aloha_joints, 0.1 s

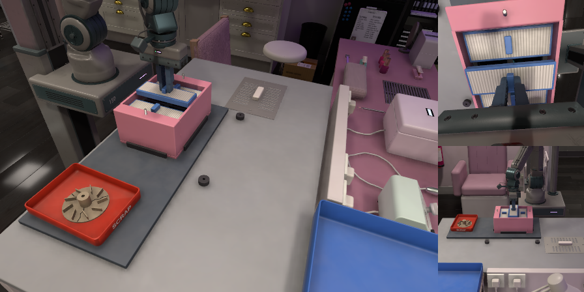R joints -6 14 -33 115 10 54 -121, 446 -157 1008, 0 1 -100, -100 1 0, 11. Torso joints 498. Base. Camera 803 -760 1399, -24 72 -65, 94 35 5
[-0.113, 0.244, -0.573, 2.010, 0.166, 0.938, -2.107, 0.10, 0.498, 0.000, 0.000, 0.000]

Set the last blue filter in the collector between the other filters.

[-0.108, 0.252, -0.571, 2.014, 0.171, 0.929, -2.114, 0.00, 0.498, 0.000, 0.000, 0.000]
